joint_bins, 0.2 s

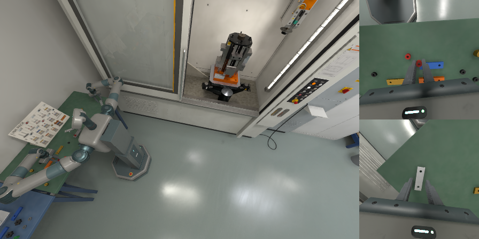R joints 98 83 -104 111 -92 84 -105, 465 -536 45, 0 0 -100, 74 68 0, 44. L joints 107 54 -118 127 -91 73 -105, 480 275 46, 0 0 -100, -7 100 0, 19. Torso joints 685. Base. Camera -731 395 1460, 5 -52 -85, -98 -18 5

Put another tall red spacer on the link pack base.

128 128 128 128 128 129 128 87 133 111 131 123 137 128 167 21 127 128 128 128
